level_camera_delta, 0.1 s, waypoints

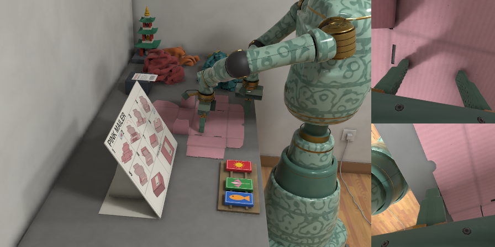R 277 812 1500, -1 100 0, -96 0 26, 0. L 85 843 1440, -6 100 0, 13 1 99, 78. Base. Camera 1659, 1 50 86, 100 -2 0

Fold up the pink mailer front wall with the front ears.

R511533487500500500500 L500507500500500501500 B500500500
